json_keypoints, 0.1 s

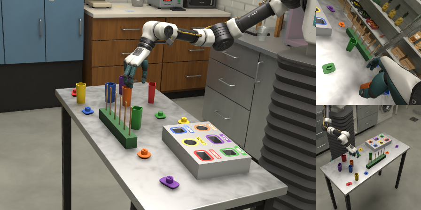R 515 -522 115, 0 0 -100, 100 9 0, 68, tips 15 5 125, 23 88 126, 6 88 125, -10 40 67, -21 39 59. Base. Camera 1628 612 641, -69 -63 -36, -69 72 7
{"arm": {"points": [515.1, -522.6, 234.6, 470.9, -526.4, 114.7, 558.9, -518.2, 114.5], "thumb": [15.0, 5.0, 124.7], "index": [23.5, 88.1, 125.6], "middle": [6.0, 88.5, 125.3], "ring": [-9.7, 40.3, 66.6], "little": [-21.2, 38.7, 59.2]}, "base": [0.0, 0.0, 0.000]}

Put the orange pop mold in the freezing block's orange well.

{"arm": {"points": [515.4, -546.7, 245.9, 471.2, -550.6, 126.0, 559.2, -542.4, 125.8], "thumb": [15.2, 4.6, 123.9], "index": [23.5, 88.4, 125.6], "middle": [6.0, 88.7, 125.3], "ring": [-9.7, 40.4, 66.7], "little": [-20.8, 38.6, 59.9]}}
